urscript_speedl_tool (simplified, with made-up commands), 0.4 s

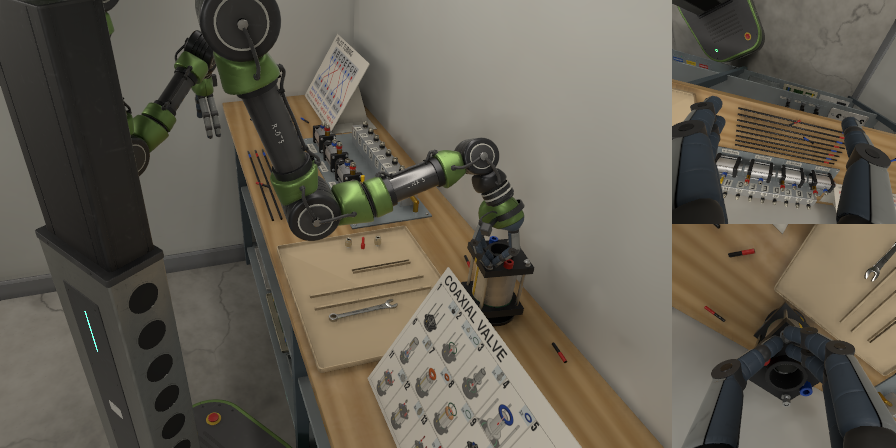R 340 729 975, 0 100 0, -85 0 52, 1, tips 0 -10 146, 12 8 147, -12 8 147. L -361 644 1492, 0 100 0, -44 0 90, 126, tips 0 75 145, 12 -74 147, -12 -74 147. Base. Camera 1780, 0 55 83, 100 -1 0

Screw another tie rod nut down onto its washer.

right: speedl(in_tool([0.000, -0.001, 0.026, 0.00, 0.00, 0.05]), a=5)
right: rq_move(252)
right: set_thumb([0.000, 0.000, 0.000])
right: set_index([0.000, 0.000, 0.000])
right: set_middle([0.000, 0.000, 0.000])
left: speedl(in_tool([0.000, 0.000, 0.000, 0.00, 0.00, 0.00]), a=5)
left: rq_move(0)
left: set_thumb([0.000, 0.000, 0.000])
left: set_index([0.000, 0.000, 0.000])
left: set_middle([0.000, 0.000, 0.000])
set_base([0.000, 0.000, 0.000])
